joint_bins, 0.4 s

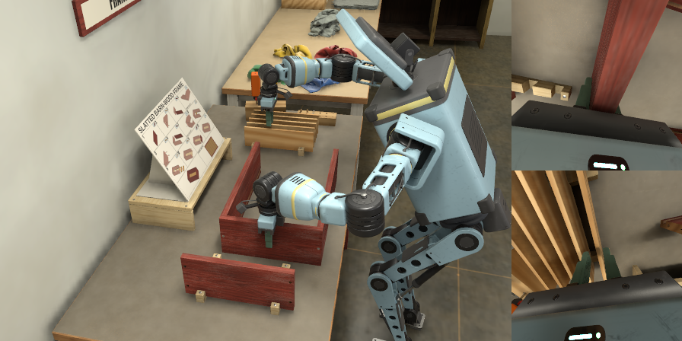R joints 122 13 -89 55 90 -92 -148, 652 -118 135, 0 -1 -100, -17 98 -1, 24. L joints 135 89 -114 109 -92 82 31, 404 502 67, 0 0 -100, 17 -99 0, 19. Torso joints 368. Base. Camera -59 1610 1117, 35 -76 -55, -92 -39 -3

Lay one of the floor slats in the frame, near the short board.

120 130 127 133 123 135 133 55 128 128 128 128 128 128 128 1 128 128 128 128
